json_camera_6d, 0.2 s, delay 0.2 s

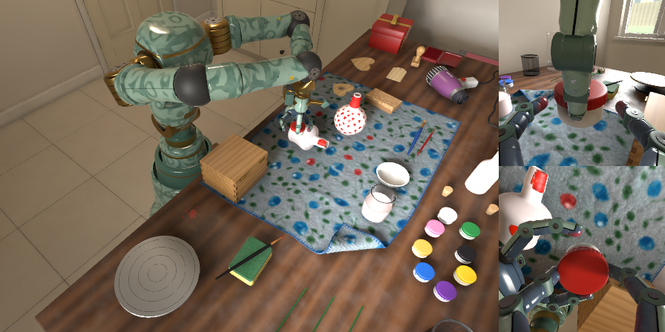R 128 -107 835, 0 66 75, -15 74 -66, 33, tips 0 -21 96, 0 22 96. L 127 -100 849, -5 75 -67, -100 -3 4, 54, tips 0 33 97, 0 -32 97. Camera 1463, 0 -67 -75
{"right": {"position": [0.128, -0.107, 0.835], "rotation": [0.989, 0.108, -0.098, -0.145, 0.740, -0.656], "gripper": 0.033, "thumb": [0.000, -0.021, 0.096], "index": [0.000, 0.022, 0.096]}, "left": {"position": [0.127, -0.100, 0.849], "rotation": [-0.007, -0.666, -0.746, -0.999, -0.030, 0.036], "gripper": 0.054, "thumb": [0.000, 0.033, 0.097], "index": [0.000, -0.032, 0.097]}}

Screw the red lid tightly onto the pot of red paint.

{"right": {"position": [0.108, -0.100, 0.835], "rotation": [0.997, 0.062, -0.053, -0.081, 0.745, -0.662], "gripper": 0.018, "thumb": [0.000, 0.009, 0.081], "index": [0.000, -0.018, 0.068]}, "left": {"position": [0.108, -0.094, 0.851], "rotation": [-0.014, -0.654, -0.757, -0.998, -0.039, 0.052], "gripper": 0.054, "thumb": [0.000, 0.033, 0.097], "index": [0.000, -0.032, 0.097]}}
